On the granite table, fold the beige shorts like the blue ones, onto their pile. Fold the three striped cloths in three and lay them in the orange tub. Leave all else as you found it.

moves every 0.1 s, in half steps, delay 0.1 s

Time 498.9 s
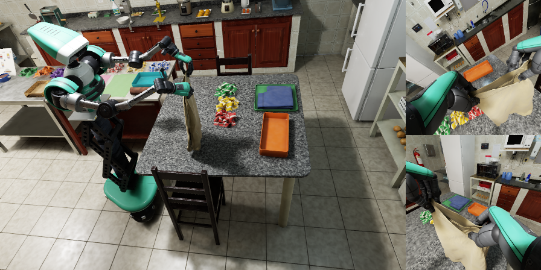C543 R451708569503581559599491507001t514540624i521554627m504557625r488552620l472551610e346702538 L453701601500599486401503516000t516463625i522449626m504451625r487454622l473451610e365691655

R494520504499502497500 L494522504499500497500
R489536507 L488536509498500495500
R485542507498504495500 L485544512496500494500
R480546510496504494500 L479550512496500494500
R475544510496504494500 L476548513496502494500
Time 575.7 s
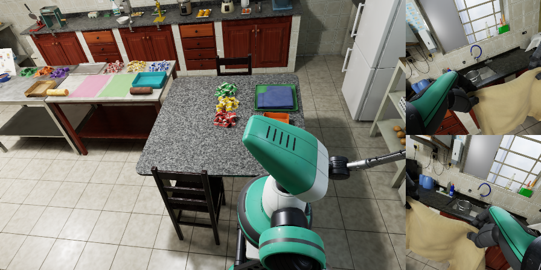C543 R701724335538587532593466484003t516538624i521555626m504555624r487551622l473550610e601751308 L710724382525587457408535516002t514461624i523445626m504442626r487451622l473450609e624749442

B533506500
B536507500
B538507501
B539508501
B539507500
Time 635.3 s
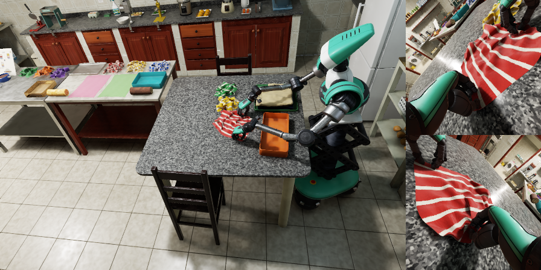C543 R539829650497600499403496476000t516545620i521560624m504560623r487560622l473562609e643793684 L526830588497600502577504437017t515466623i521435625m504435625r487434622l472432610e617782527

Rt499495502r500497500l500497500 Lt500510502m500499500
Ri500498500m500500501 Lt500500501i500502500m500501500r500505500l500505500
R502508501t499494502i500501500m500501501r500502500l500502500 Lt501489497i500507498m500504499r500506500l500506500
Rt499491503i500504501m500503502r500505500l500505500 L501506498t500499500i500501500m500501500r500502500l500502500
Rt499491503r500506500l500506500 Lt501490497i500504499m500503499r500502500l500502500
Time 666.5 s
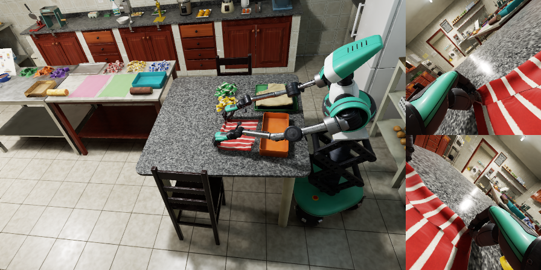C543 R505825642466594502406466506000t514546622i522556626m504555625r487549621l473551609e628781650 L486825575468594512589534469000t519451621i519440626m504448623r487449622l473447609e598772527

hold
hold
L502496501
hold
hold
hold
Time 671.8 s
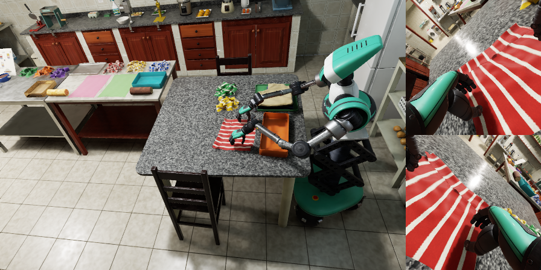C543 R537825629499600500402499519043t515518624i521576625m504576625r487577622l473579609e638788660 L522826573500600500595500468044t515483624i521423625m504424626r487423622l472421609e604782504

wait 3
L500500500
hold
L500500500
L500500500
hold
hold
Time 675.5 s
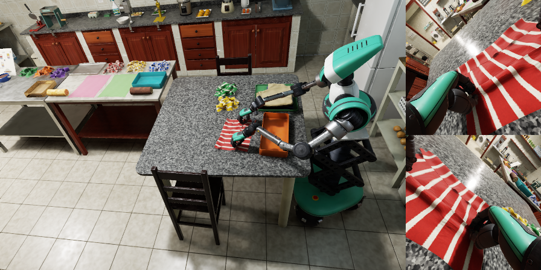C543 R537829628494600501402494520002t516544620i520559623m504562623r487562622l473564609e640790660 L522831573496600502595505469003t516457620i520440624m504438624r487438622l473436609e606784504

R502514501500500500500t499492503m500503501r500498500l500498500 L501512498501500503500t499505502r500503500l500503500
R501514503502500501500t500501500i500499500m499500500r500495500l500495500 L501512498t500496500i500502500m500501500r500505500l500505500
R502514501502500501500t501513496i500491498m500496499 L501512498499500502500t501485495i499509498m500505499
Rt503524489i499484494m500492497 Lt503474487i499516494m500508497
R501512503499500502500t504527486i499483493m501491497 L498510499501500503500t504473486i499516494m501509497r500502500l500502500
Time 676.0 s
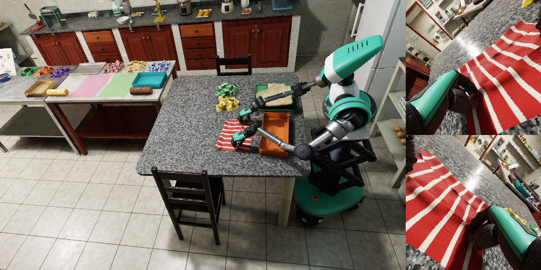C543 R537829628492600502402492519006t516541621i521560625m504563624r487560622l473562609e641790660 L522831573493600503595507469005t516459621i521440624m504438624r487440622l473438609e607785503

R501512503501500503500t503525486m500493497r500498500l500498500 Lt503476487
Ri499484494 L501508498499498502500i500515494m500507497r500502500
R501512503502500501500m500495499r500498500l500498500 L499510497499498502500t503476486i500517493m500508497r500502500l500502500
Rt504524486i500482493r500498500l500498500 L499510497499500502500i499518493r500503500
R501512504502502501500t504525486i500481493 L501510498501500503500t503476486l500502500
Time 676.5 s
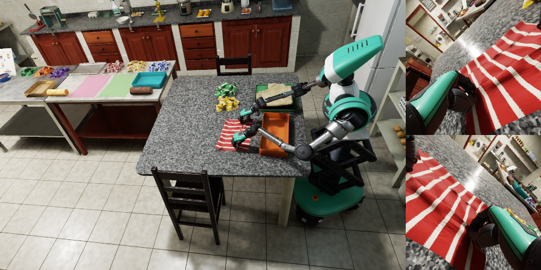C543 R537829628489599502402489519000t516546620i520559624m504557622r487558622l473560609e642791661 L522831573491600503595510469000t517454620i522441624m504441624r487442622l473440609e608786502

R501512503500502500500m500495498r500498500l500498500 Lm500509497
R500512500500500500500t503526486m500495498 L499512497t504475486l500501500
Ri499480492r500498500l500498500 Lt504475486i500519493
Lr500501499l500501500
Rt503526485i499479492m501494498 Lt504474485i500520492m501509496r500502499
Rr500499500l500499500 Ll500502500
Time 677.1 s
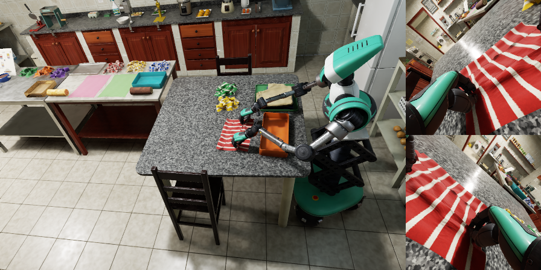C543 R537829628487599503403487520000t517547621i522559625m504555623r487554622l473556609e643791661 L522831573489599504594512469000t517454620i521441625m504442624r487444622l473443609e608786501

Rt503527484i498478491 Lm501509496
Rm500494497r500499500l500499500
Rr500499500 Lt502474485
Rl500499500
hold
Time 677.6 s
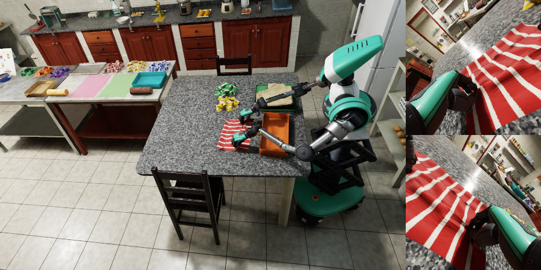C543 R537829628487599503403487520000t517547621i523559625m504554623r487553622l473555609e643791661 L522831573489599504594512469000t518454621i524441625m504442624r487446621l473445609e608786501

hold
R499502502499500496500 L498500499
R499490502500500494500 L498488499497500497500
R495468502500500494500 L496466501497498497500r500501500
R496448501499500496500i496478491 L497448501497498497500m500509496
R496440501499498496500 L497438501499498497500t502476486
R496442501r500499500 L498440499499496497500
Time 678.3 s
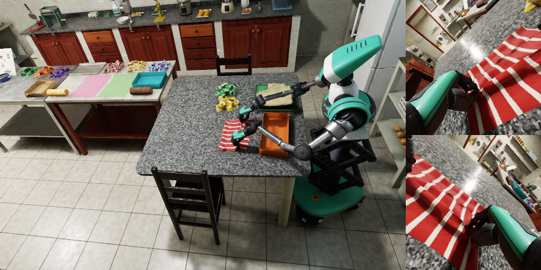C543 R536823629490600502402490520000t518548621i525558625m504554623r487553622l473554609e641789661 L521825573491600503595510470000t518451620i525441625m504443624r487447621l473445609e606784502

R492442504499498497500t502526485i491481492m501493498l500499500 L497442501m501509496l500501500
R490444503499498497500i490482492m501493497 L499442502499498497500i494521491
R491444501499498497500r500499500 L499442502499498497500
R493442502501498498500r500499500l500499500 L500440500499496497500
R495442502501498498500i492480491 L500442500t505476486
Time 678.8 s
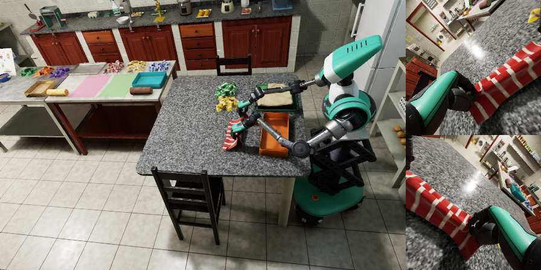C543 R534808629493600501402493518000t517552620i528556626m504555624r487552622l473554609e636784661 L521810574493600502596508472000t515451620i516440625m504443624r487447621l473445609e603779503

R495444502501498498500e482470504 L498442499501496498500e484472503
R497444501499498497500i494478490 L498442499
R499442504i499475489m501492497 L499442497499498497500r500501500
R502442501 L503442497i504523491
R502440501501498498500 L505440498
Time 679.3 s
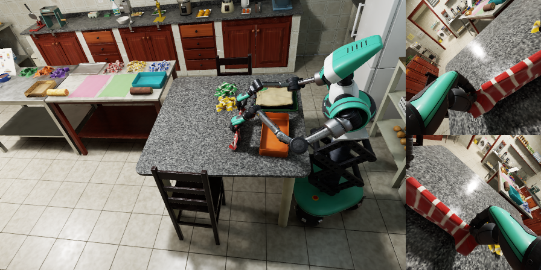C543 R533794629495600501402494516000t518552620i522560627m504555624r487551622l473553609e631777661 L520795574494600501597506475000t515451620i516440625m504443624r487447621l473446609e599773505

R504442499 L508442496
R507442498 L511442498m500510496l500501500
R510444497 L513444498t502475486
R511442498 L516442497t502475485r500501500
R513442498500498500500 L518444498499500497500i495523490
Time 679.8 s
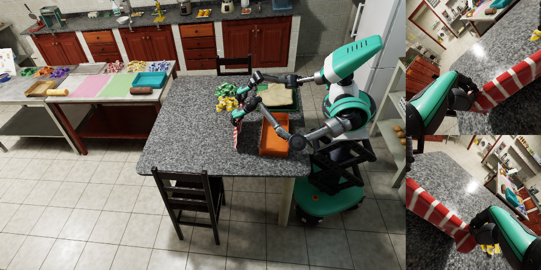C543 R535779629495600501401495516000t517552620i522560627m504555624r487551622l473553609e627771661 L522780573495600501597505475000t518451620i524440626m504445625r487448621l473446610e597767505

R514442496 L518446496m501510495l500501500
R514442496499498497500 L518446496r500501500
R517446495 L518448496t502474484i490520491
R514456496 L518456498
R511468498 L513468498
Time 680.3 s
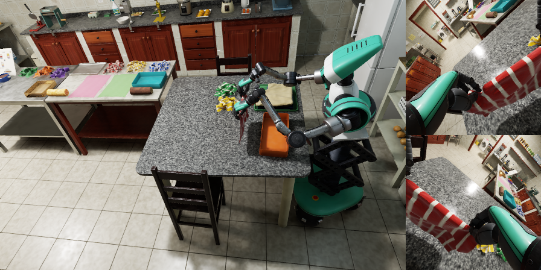C543 R538764628496600501401496515000t517552620i522560627m504555624r487551622l473553609e624765660 L527766572495600501597505475000t518450620i530444625m503445625r487449621l473447609e595762506

R506482500 L507482498t503475485
hold
hold
L500500500i492521491
hold
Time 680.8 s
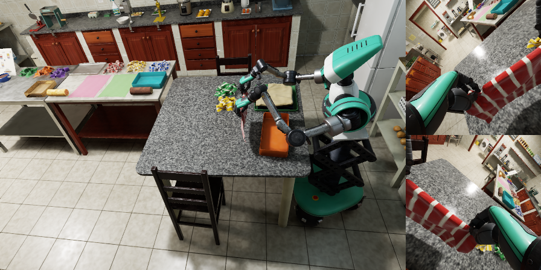C543 R540760628496600501401496514000t517552620i522560627m504555624r487551622l473553609e624763660 L529761572496600501597504475000t517450620i528442626m503444625r487449621l473447609e594760506

Li494522490
Li500524489
hold
hold
Li495523490
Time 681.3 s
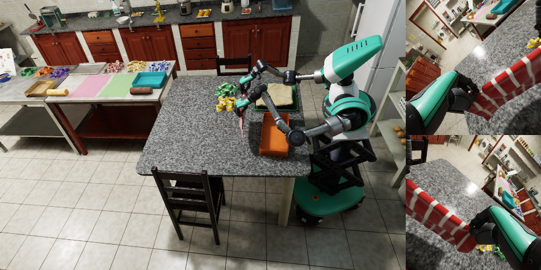C543 R540760628496600501401496514000t517552620i522560627m504555624r487551622l473553609e624763660 L529761572496600501597504475000t516450620i525441626m503443625r487449621l473447609e594760507

hold
hold
hold
hold
Lt507475485
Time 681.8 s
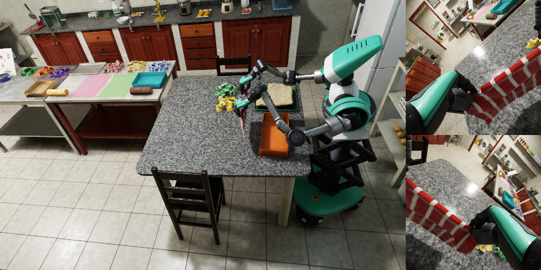C543 R540760628496600501401496514000t517552620i522560627m504555624r487551622l473553609e624763660 L529761572496600501597504475000t513450620i519441626m502443625r487449621l473447609e594760507

hold
hold
Li501524489
hold
hold
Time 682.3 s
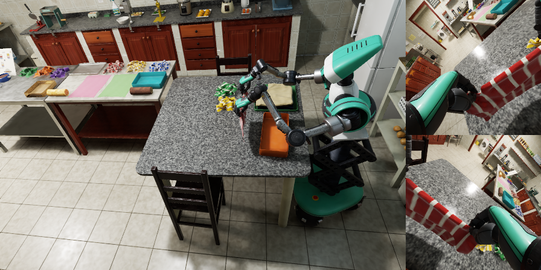C543 R540760628496600500401496514000t517552620i522560627m504555624r487551622l473553609e624763660 L529761572496600501597504475000t513450620i519441626m502443625r487449621l473447609e594760507

hold
hold
B496500500
B486500499
B471501498
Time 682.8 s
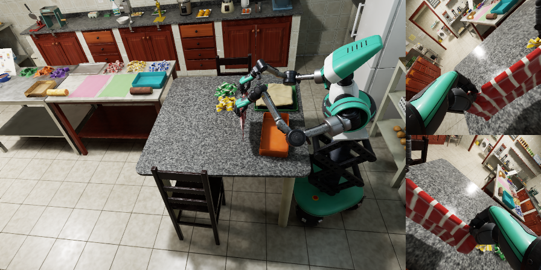C543 R540760628496600501401496514000t517552620i522560627m504555624r487551622l473553609e624763660 L529762572496600501597504475000t514450620i521441626m502443626r487449621l473447609e595760507

B457502497
B446502497
B440502497
B438502497
B442502496
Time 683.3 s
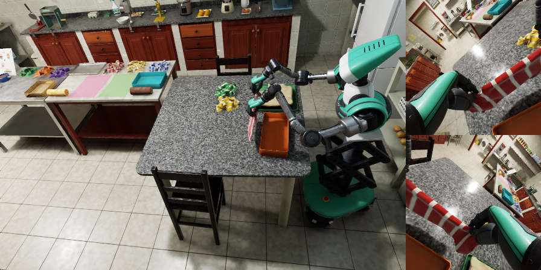C543 R563760624496600501401496515000t517552620i522560627m504555624r487551622l473553609e647763656 L551761568496600501596504474000t514450620i521441626m502443626r487449621l473447609e616760502

B449501497
B461501498
B475500499
B490500499
hold
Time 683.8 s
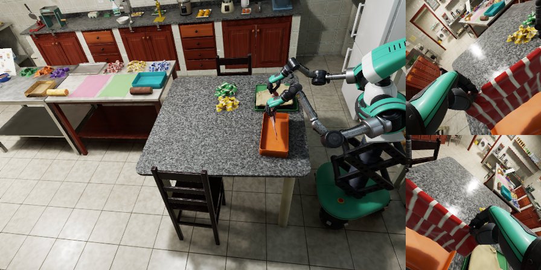C543 R588759620496600501401495516000t517552620i522560627m504555624r487551622l473553609e671763651 L575761564495600501596505473000t514450620i521441626m502443626r487449621l473447609e638760498

hold
hold
hold
hold
hold
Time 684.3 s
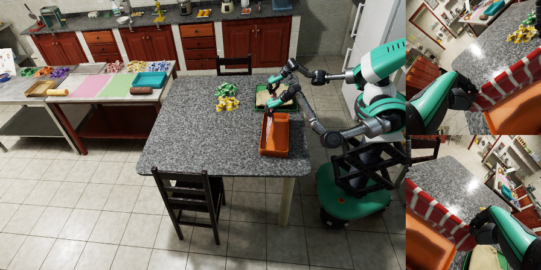C543 R586760620496600501401496516000t517552620i522560627m504555624r487551622l473553609e671763651 L574762565496600501596504473000t514450620i521441626m502443626r487449621l473447609e639760498

hold
hold
hold
hold
R508500494 L508500496
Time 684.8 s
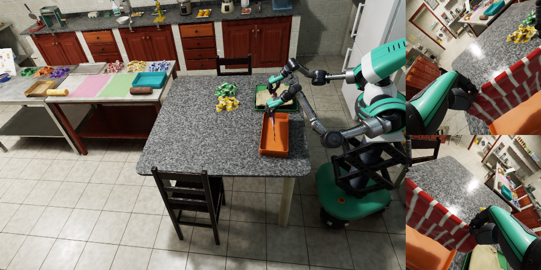C543 R586760620496600501401496516000t517552620i522560627m504555624r487551622l473553609e671763651 L574762565496600501596504473000t514450620i521441626m502443626r487449621l473447609e639760498

R514502490 L512502491
R521504484500502500500 L518506485500502500500
R526508480 L523508483
R531512477 L526512482501502498500
R531516479501502498500 L527516484
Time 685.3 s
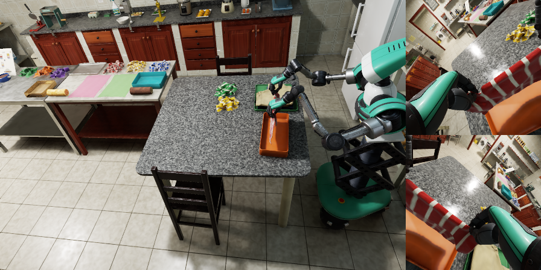C543 R590761617496600501402496517000t517552620i522560627m504555624r487551622l473553609e672765651 L578763562496600501596504472000t514450620i521441626m502443626r487449621l473447609e640762495

R527522484 L524522485499502497500
R523526489499502497500 L522526491499502497500
R520532492 L517532493
R515534495499500496500 L514534496499500497500
R511538498 L511538498499500496500
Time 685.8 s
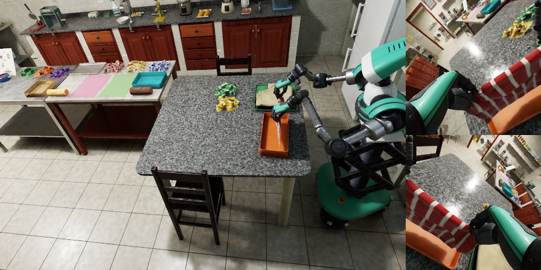C543 R597767613497600500402497519000t517552620i522560627m504555624r487551622l473553609e675771652 L584769559497600501596503471000t514450620i521441626m502443626r487449621l473447609e643767489

R509536499499500496500 L507536498499500496500
R504530499 L504530499
R503520499 L503520499
R503512499 L503510499
hold
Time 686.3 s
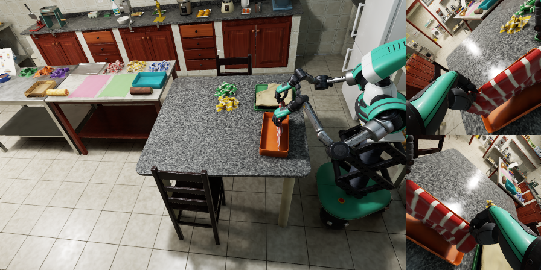C543 R599775613500600500402500519000t517552620i522560627m504555624r487551622l473553609e678775653 L585777559500600500596500471000t514450620i521441626m502442626r487449621l473447609e645771487

L500500500
hold
hold
hold
R500498500
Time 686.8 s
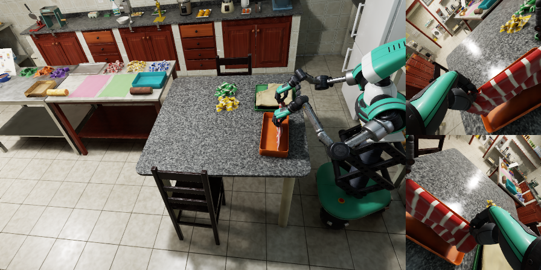C543 R599776613500600500402500519000t517552620i522560627m504555624r487551622l473553609e678775653 L585778559500600500596500471000t514450620i521441626m502442626r487449621l473447609e645772487

hold
hold
hold
hold
R508500501 L509500499
R517500500 L518502498
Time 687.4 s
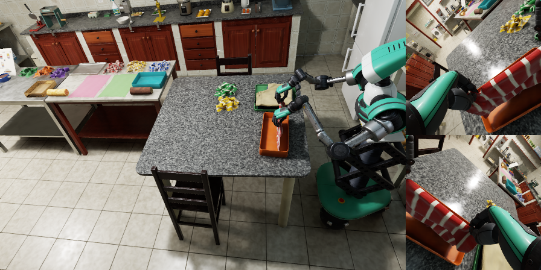C543 R599776613500600500402500519000t517552620i522560627m504555624r487551622l473553609e678775653 L585778559500600500596500471000t514450620i521441626m502442626r487449621l473447609e645772487

R528504499 L529508496
R533510497 L534514495499500497500
R529520497 L527524497
R515526499 L515532499
R501532503 L502536501
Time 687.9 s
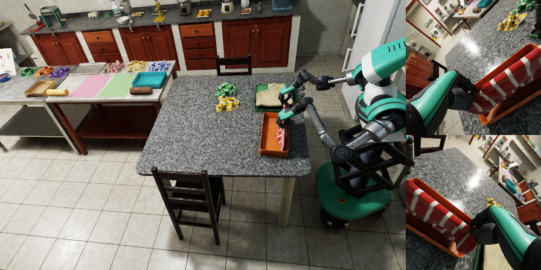C543 R606779612499600500402499519000t517552620i522560627m504555624r487551622l473553609e681778655 L592782558500600500596499471000t514450620i521441626m502442626r487449621l473447609e647774485

R490534505501500498500 L489534502
R476526506 L477524505
R466516507 L468516508
R461510509 L461510509
R462510510 L461510509
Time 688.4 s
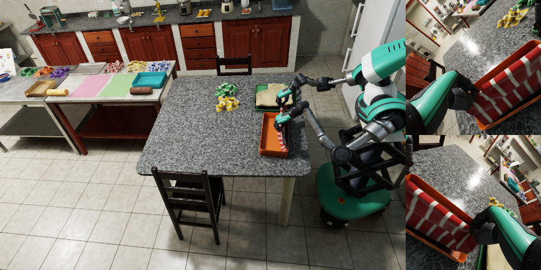C543 R600785614501600500402500519000t517552620i522560627m504555624r487551622l473553609e682780655 L587788559501600500596499471000t514450620i521441626m502442626r487449621l473447609e648777485

R465514509 L463512508
R468518508 L467518509
R468524508 L469524508
R469526508 L469528508
R472528507 L470528506e497498508
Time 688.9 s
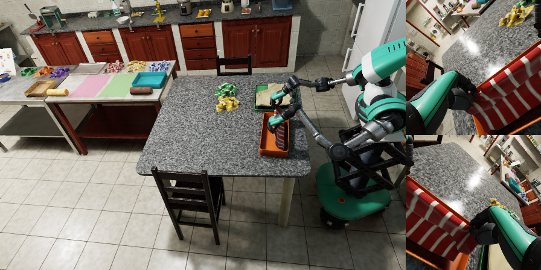C543 R591790616501600500402501519000t517552620i522560627m504555624r487551622l473553609e680779652 L578793562501600500596499471000t514450620i521441626m502442626r487449621l473447609e647776490

R472528507 L472528507
R472528507 L473526505
R472528507 L472528507
R474528508 L472526507
R475530506 L472528507
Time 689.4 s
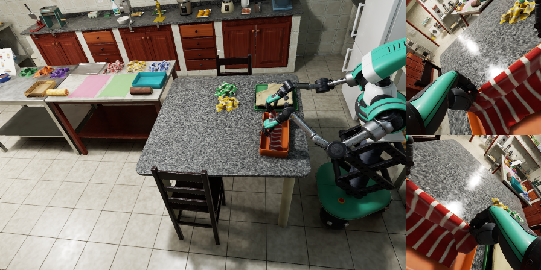C543 R584798618501600500402501519000t517552620i522560627m504555624r487551622l473553609e679780650 L571801563501600499596499471000t514450620i521441626m502442626r487449621l473447609e646776493

R475530506 L475528506
R476532506e495498496 L477530505
R479534505 L479532505
R483534505 L483532505
R489528502 L488526504
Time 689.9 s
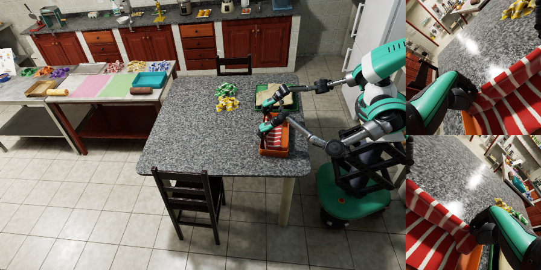C543 R577807619501600500402501519000t517552620i522560627m504555624r487551622l473553609e677780648 L564809565501600500596499471000t514450620i521441626m502442626r487449621l473447609e645777498

R493522502 L493520502
hold
L500502500
R500498500
hold
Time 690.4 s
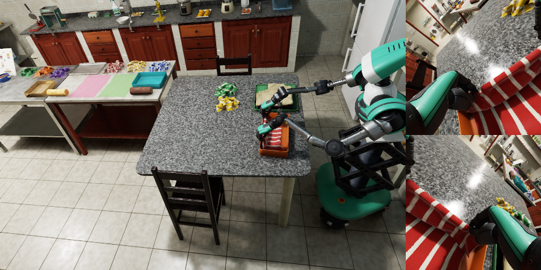C543 R576810620500600500402500519000t517552620i522560627m504555624r487551622l473553609e677781646 L563813565501600500596499471000t514450620i521441626m502442626r487449621l473447609e645778499

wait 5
R500504500 L501502498
R501510498 L501506498
R503518497 L499514497
R505520498 L501518496501500503500
R510518495499500502500 L508516494
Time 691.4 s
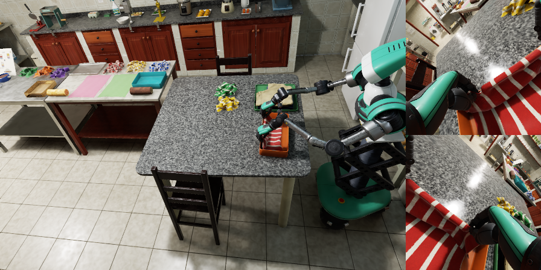C543 R576812619500600500402500519000t517552620i522560627m504555624r487551622l473553609e677781646 L563814565500600500596499471000t514450620i521441626m502442626r487449621l473447609e646778499

R517510493499500504500 L517510493501500503500
R523506495 L522504493501500503500
R525504496501500503500 L525504494501500503500
R525502494501500504500 L525504494501500504500
R525502494501500504500 L524504494501500504500
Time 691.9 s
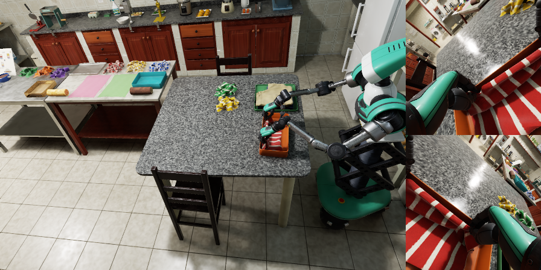C543 R580815618498600500402498519000t517552620i522560627m504555624r487551622l473553609e681785648 L567817564498600501596502471000t514450620i521441626m502442626r487449621l473447609e649782495

R525502494501500504500 L524502494502500505500
R525502494501500504500 L524502494502500505500
R524502494502500505500 L524502494502500505500
R524504494502500505500 L524504494501500504500
R523508495501500504500 L524508494501500504500e512504477
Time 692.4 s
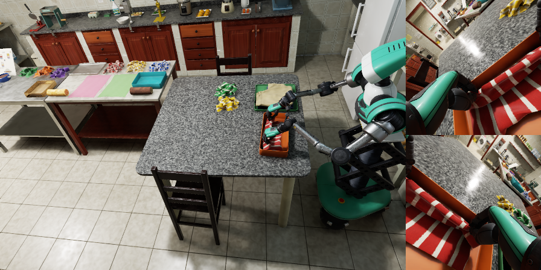C543 R586816616493600501402493519000t517552620i522560627m504555624r487551622l473553609e687788651 L573818562493600502595507471000t514450620i521441626m502443626r487449621l473447609e653785489

R523512495500500506500 L524512494501500504500
R520512497500500506500 L521512495502500505500
R520514497502500505500 L521514495502500505500
R521514495501500504500 L521514495502500505500
R521512495501500504500 L521514495501500504500
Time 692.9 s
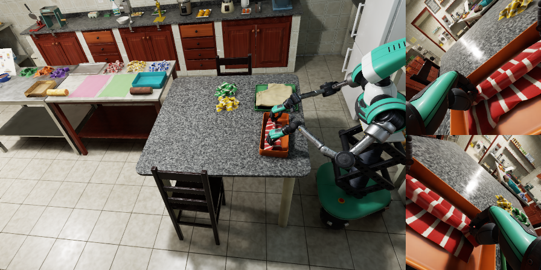C543 R592819615488599502402488519000t517552620i522560627m504555624r487551622l473553609e693792654 L578820561489599504595512471000t514450620i521441626m502443626r487449621l473447609e656787483

R521512495501500504500 L521512495501500504500
R521512495 L521512495501500504500
R523512495501500503500 L521512495
R520510497501500504500e517502510 L521512495501500503500
R516510497 L517510495501500503500
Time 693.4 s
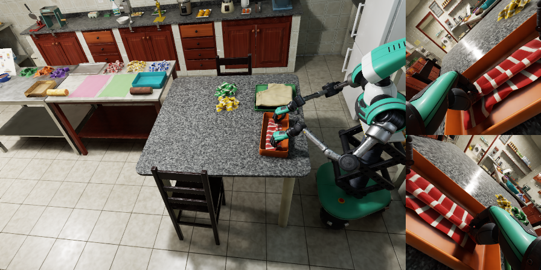C543 R597822614485599503403484518000t517551620i522560627m504555624r487551622l473553609e698794656 L584824560485599505594516471000t514450620i521441626m502443626r487449621l473447609e661789479

R511508498 L512506496
R507504498
L503502499
hold
hold
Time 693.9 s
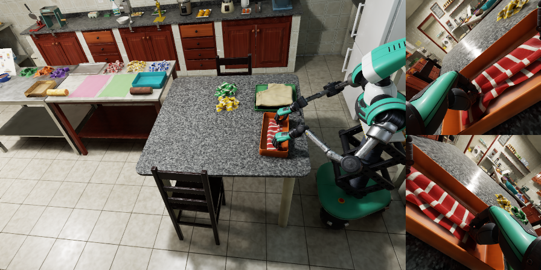C543 R600824613483599502403483518000t517551620i522560627m504554624r487551622l473553609e700794657 L586825559484599505594517471000t514450620i521441626m502443626r487449621l473447609e663790477

L500498500
hold
R502500501
hold
R501500503
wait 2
R500500500502500501500
Rt502521487i498476490 Lt506478487i499522491m502511495
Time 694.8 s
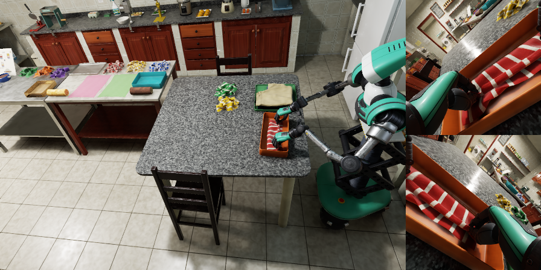C543 R600824614483599502403483518000t517551620i522560627m504554624r487551622l473553609e700794657 L586825559484599505594517471000t514450620i521441626m502443626r487449621l473447609e663790477

R500498500t500508496i498484494m500496499r500503500l499503500 L500498500t503491496i499514495m502507497r500497500l499497500
R500496500t499490503i500495498m500503501r500507500l500505500 L500496500t501509502i499504498m501500499r500492500l499492500
R500496500t498484504i502498498m500505501r500508500l500505500 Lt499515504i497500499m501498499r500492500l499492500
R500496500t497480504i501499498m501508501r500507500l500506500 L500496500t500518504i498498499m500497499r500493500l501494500
R500496500t497481503i500502499m501508501r500505500l500507500 L500496500t501516503i499495500m500495500r500495500l500495500
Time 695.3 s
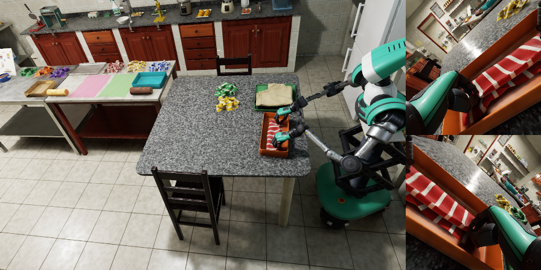C543 R600823614483599503403483518002t516541623i521558625m504557625r487558621l473558609e700794657 L586825559484599505594517471003t515460623i521443625m504442625r487442621l472440609e663790477

R500496500t499492501i500504501m500504501r500504500l500506500 L500496500t500508500i500495500m500496500r500495500l500495500
R500496500i500504500m500503500r500504500l500506500 L498496499i500496500m500496500r500496500l500495500
R498496499t501498499i500505500m500504500r500505500l500506500 L497496501t500501499i500496500m500496500r500495500l500495500
R497496501r500504500 L497496501t500502500i500497500m500496500
hold
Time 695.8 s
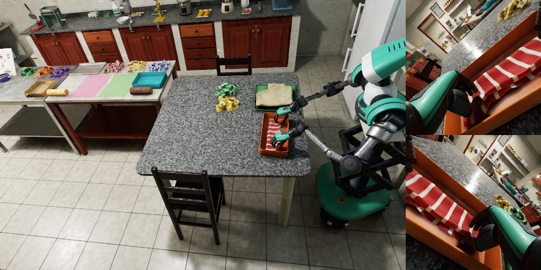C543 R599823614483598503403483518021t515528624i521565625m504565625r487565621l473568609e700794657 L586824559484599505594517472021t515471624i521435625m504435625r487435621l473433609e662790478

R500496500t500499500 L500496500
R500490500 L500490500
R498480499 L500478500499500502500
R497464501 L498464499
R497448501 L498450499
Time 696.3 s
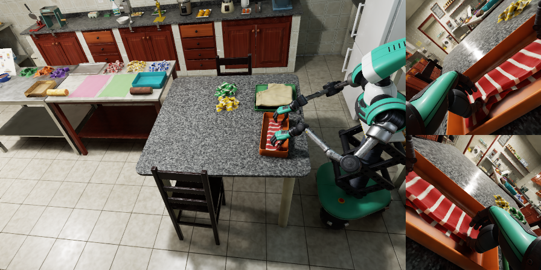C543 R599820614483599503403483518025t515527624i521566625m504567625r487567621l473569609e699794657 L586821559483598505594518471024t515473624i521434625m504433625r487433621l473432609e662789478

R499440502501496498500t500497500i500504500m500503500r500504500l500503500 L499440497501502498500t500503500i500496500m500497500r500496500l500496500
R499438504499488496500 L499436496500508494500
R500438506498484493500t500495500i500506500m500505500r500506500l500506500 L499436491499512491500t500505500i500494500m500495500r500495500l500495500
R499438510497484490500t500496500m500504500 L499436491499514491500t500505500m500495500r500496500l500496500e477466492
R500440511497482490500t500495500i500504500m500505500r500504500l500505500 L500438489499514491500t500505500i500496500m500495500r500496500l500495500
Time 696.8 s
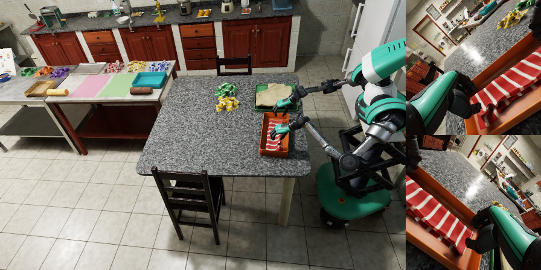C543 R599805615486599502402486510033t515523624i521571625m504571625r487572622l473574609e695789659 L585806558487599505593514466032t515477624i521429625m504429625r487429621l473427609e658785477

R502440513497482490500t500495500i500504500m500505500r500505500l500504500e481466517 L498438487499514491500t500505500i500495500m500495500r500495500l500495500
R504440514497484490500t500495500i500504500m500504500l500504500 L501440485499512491500t500505500r500496500l500496500
R503440516496484492500t500495500i500505500m500505500r500505500l500505500 L501440485499512491500t500506500i500494500m500495500r500495500l500495500
R502442518496484492500t500496500i500504500r500504500 L502440484499514491500r500496500
R501444520497484490500t500494500i500506500m500506500r500506500l500505500 L500438481499514491500t500506500i500494500m500494500r500494500l500494500
